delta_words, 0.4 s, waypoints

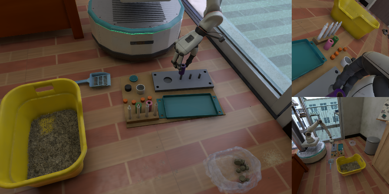R 239 758 840, -1 100 1, -89 0 -46, 25, tips 21 43 176, 34 91 178, 9 89 178, -15 61 79, -31 60 72. Base. Camera 895, 3 78 62, 100 -4 0

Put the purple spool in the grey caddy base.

R right 5 down 33 away 1 tipaway 0 close 15t501510498i499495499m500495498r500500500l501500500 B500500500
